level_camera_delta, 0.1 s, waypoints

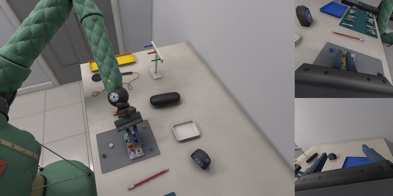R 137 475 -99, 73 15 67, 66 11 -74, 110. L -49 664 269, 38 53 -76, -90 0 -45, 13. Camera 710, -1 80 60, 100 1 0

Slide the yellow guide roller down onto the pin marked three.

R500501501 L500503500500500499487
